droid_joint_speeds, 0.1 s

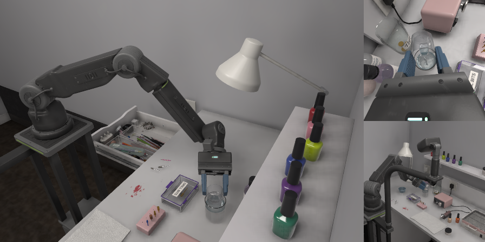R joints -26 67 79 -75 66 -38, 572 86 98, 41 -78 -47, -88 -47 0, 46. Camera 808 -392 670, -48 69 -54, 84 54 -5

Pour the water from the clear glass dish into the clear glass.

[-0.05, 0.37, -0.22, -0.47, 0.68, 0.28, 0.57]
